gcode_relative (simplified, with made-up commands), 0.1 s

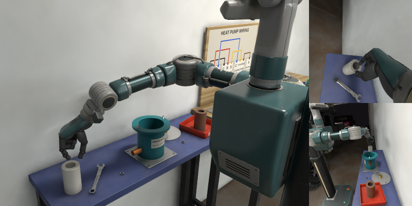R 514 267 914, -1 -1 -100, 54 84 -1, 11, tips 15 29 125, 15 65 125, 6 43 74, -10 41 67, -21 39 60. Camera -198 606 1407, 66 -65 -38, -69 -72 2

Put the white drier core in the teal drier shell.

G91 G1 X0.0 Y0.0 Z0.0 A0.3 B0.1 C-0.1 S10.8
